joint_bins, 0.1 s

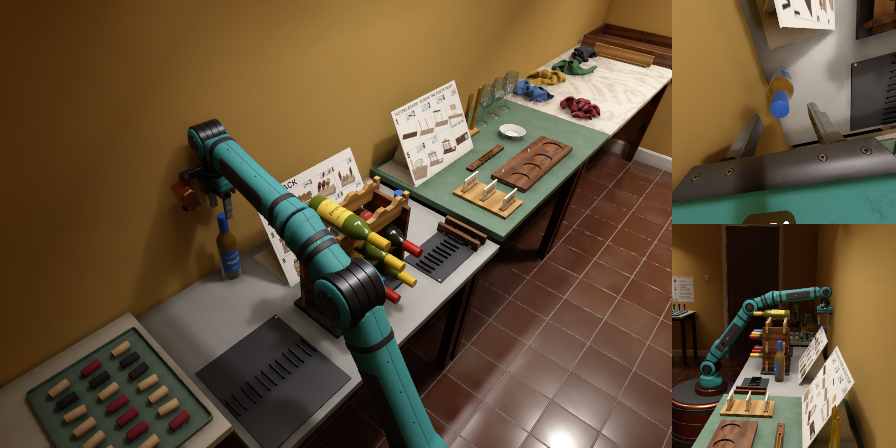R joints 0 30 51 0 98 -94, 937 -6 262, 0 0 -100, -100 -5 0, 64. Base. Camera -64 462 1085, 57 -52 -64, -66 -75 1

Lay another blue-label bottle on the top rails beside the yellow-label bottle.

128 128 128 128 128 128 148 128 128 128
